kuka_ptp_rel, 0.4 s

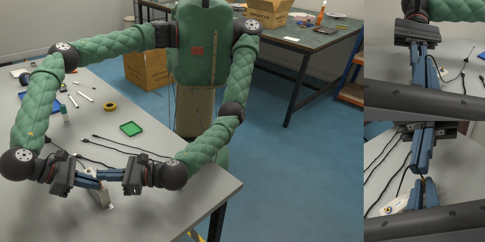R joints 97 47 -111 55 -22 87 -102, 938 -446 91, -14 81 -57, 99 17 0, 7. L joints 63 -17 -33 42 -78 61 -74, 937 -426 126, -10 -99 -5, -99 10 0, 2. Torso joints 526. Camera 1477 -249 689, -82 8 -57, 8 100 2

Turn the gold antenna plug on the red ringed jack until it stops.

R: PTP_REL {A1 6.69, A2 10.59, A3 -5.70, A4 21.41, A5 -4.19, A6 -36.04, A7 24.03}
R: GRIP(0.5)
L: PTP_REL {A1 0.19, A2 -0.17, A3 0.23, A4 -0.82, A5 0.25, A6 0.25, A7 -0.53}
L: GRIP(3.2)
